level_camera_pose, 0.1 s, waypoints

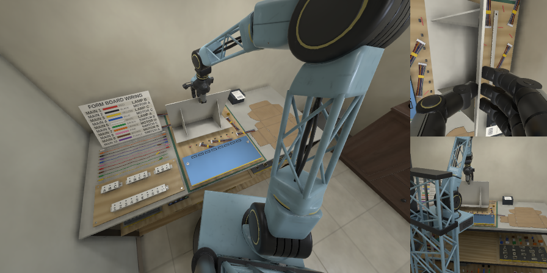R -32 539 686, -10 96 26, -34 -28 90, 0, tips 0 -11 174, 30 10 177, 0 10 177, -30 9 177. Base. Head 7 54. Camera 827, 0 81 59, 100 0 0
R492635421490596526466472590000t500500500i500500500m500500500r500500500 B500500500 E500500

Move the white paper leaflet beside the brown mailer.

R490632426491596525466473590000t500520490i500489496m500489496r500489496 E496497
